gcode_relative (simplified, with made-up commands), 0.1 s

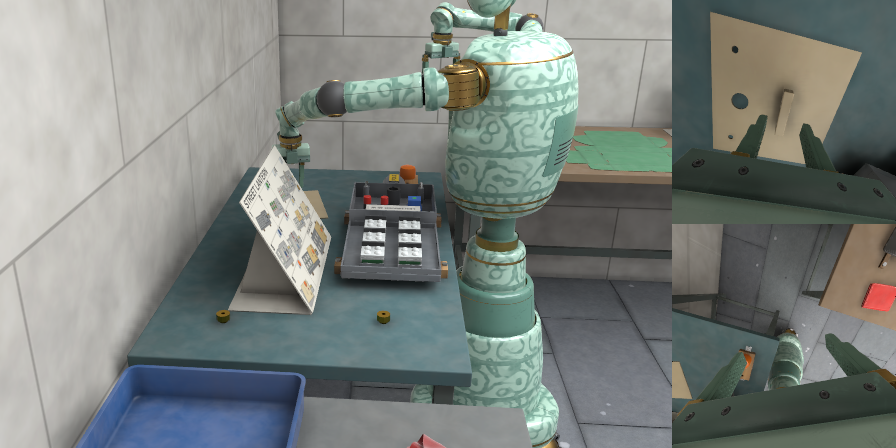R 419 -398 309, 1 0 -100, -50 -87 -1, 110. L 570 260 73, 0 0 -100, -72 -69 0, 46. Base. Camera -706 1839 792, 53 -75 -39, -82 -58 0

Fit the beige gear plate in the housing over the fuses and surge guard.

T2 G91 G1 X0.8 Y0.2 Z-1.8
